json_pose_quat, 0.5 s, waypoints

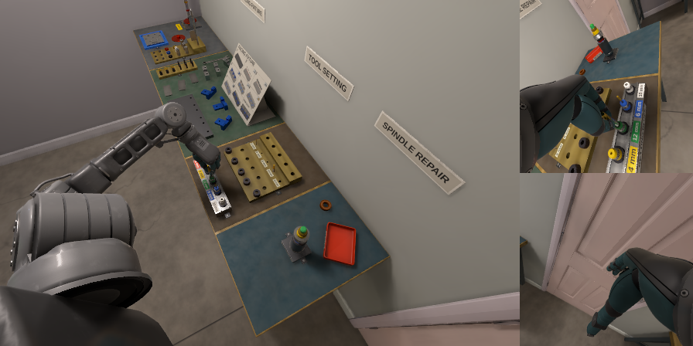R 344 -400 484, 0 0 -100, 100 0 0, 96, tips 15 -12 123, 21 106 124, 4 106 125, -13 107 122. L 248 561 106, 0 0 -100, -61 79 0, 0, tips 15 -35 125, 16 -56 126, 6 -44 69, -10 -42 61. Base. Head 63 56. Camera 192 64 783, 25 50 -83, 89 -45 0
{"right": {"position": [0.344, -0.400, 0.484], "rotation": [0.000, -0.707, -0.707, 0.000], "gripper": 0.096, "thumb": [0.015, -0.012, 0.123], "index": [0.021, 0.106, 0.124], "middle": [0.004, 0.106, 0.125], "ring": [-0.013, 0.107, 0.122]}, "left": {"position": [0.248, 0.561, 0.106], "rotation": [0.002, -0.322, 0.947, 0.000], "gripper": 0.000, "thumb": [0.015, -0.035, 0.125], "index": [0.016, -0.056, 0.126], "middle": [0.006, -0.044, 0.069], "ring": [-0.010, -0.042, 0.061]}, "base": [0.000, 0.000, 0.000], "head": [1.104, 0.976]}

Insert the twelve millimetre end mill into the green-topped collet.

{"right": {"position": [0.344, -0.400, 0.485]}, "left": {"position": [0.248, 0.560, 0.093], "thumb": [0.015, -0.039, 0.123], "index": [0.017, -0.051, 0.124], "middle": [0.006, -0.043, 0.069]}}
